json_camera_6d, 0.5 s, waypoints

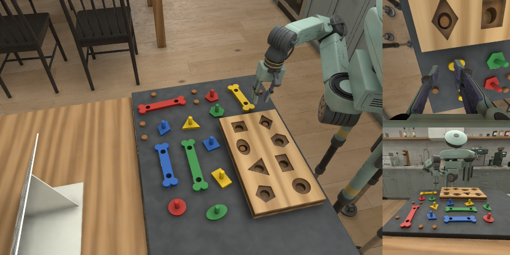R 264 -114 1098, -10 68 73, -99 -1 -12, 32. Base. Camera 822, -1 -66 -75
{"arm": {"position": [0.264, -0.114, 1.098], "rotation": [0.078, 0.732, -0.677, -0.992, -0.009, -0.124], "gripper": 0.032}, "base": [0.000, 0.000, 0.000]}

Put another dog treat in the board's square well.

{"arm": {"position": [0.287, -0.194, 1.168], "rotation": [-0.212, 0.737, -0.642, -0.977, -0.152, 0.148], "gripper": 0.032}, "base": [0.000, 0.000, 0.000]}
